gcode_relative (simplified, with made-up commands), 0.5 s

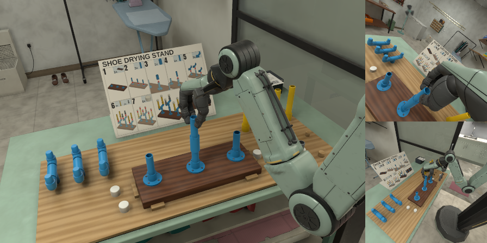R 554 89 221, 8 3 -100, 99 10 9, 11, tips 19 40 148, 32 70 150, 8 71 150, -14 52 67. Base. Camera -80 436 695, 75 -37 -55, -47 -88 -6

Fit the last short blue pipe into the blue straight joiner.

G91 G1 X0.4 Y0.1 Z4.2 A0.0 B0.0 C0.0 S15.4
M100 (thumb) -2.5 -23.3 6.9
M100 (index) 1.7 14.7 4.8
M100 (middle) 1.3 11.8 4.5
